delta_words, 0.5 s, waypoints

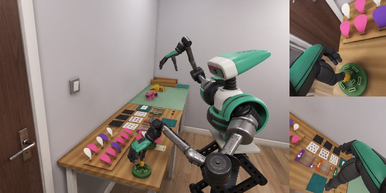R 184 213 1387, -1 100 0, -95 -1 32, 96, tips 15 -12 123, 21 106 124, 4 106 125, -13 107 122, -28 104 102. L -8 613 856, 1 100 1, 97 -1 24, 27, tips 16 -25 124, 24 -68 125, 7 -68 125, -9 -40 65, -21 -39 59. Base. Camera 695, 1 30 95, 100 -5 0

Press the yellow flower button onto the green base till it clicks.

R left 1 L up 9 tipaway 0 close 1t499499500i500500500m500501500r500500500l500500500 B500500500
